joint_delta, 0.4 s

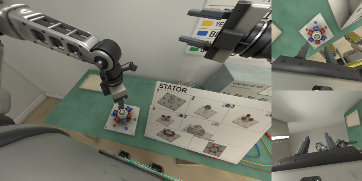R joints 107 59 -104 123 34 8 -25, 437 -24 1219, 34 94 0, 0 0 -100, 50. L joints 112 48 -116 137 -86 73 41, 293 159 971, 0 0 -100, -70 -72 0, 52. Torso joints 435. Base. Head 18 51. Camera 112 23 1303, 60 19 -78, 31 -95 0

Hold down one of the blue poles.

done
